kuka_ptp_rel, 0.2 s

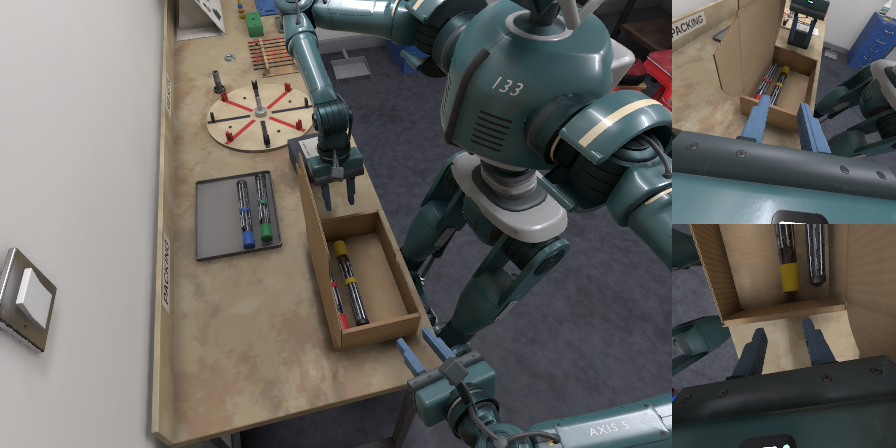R joints 90 47 -111 129 -103 64 0, 325 -124 122, 1 18 -98, 99 -11 -1, 44. L joints 87 82 -111 99 -19 67 -106, 375 274 213, -2 -93 -38, -100 2 1, 34. Torso joints 447. Base. Camera 594 487 849, -25 -59 -77, -91 41 -2

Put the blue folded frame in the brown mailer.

R: PTP_REL {A1 1.16, A2 9.60, A3 -1.85, A4 1.96, A5 2.09, A6 0.29, A7 -9.82}
L: PTP_REL {A1 -0.05, A2 -0.03, A3 -0.03, A4 -0.03, A5 0.03, A6 -0.03, A7 -0.08}
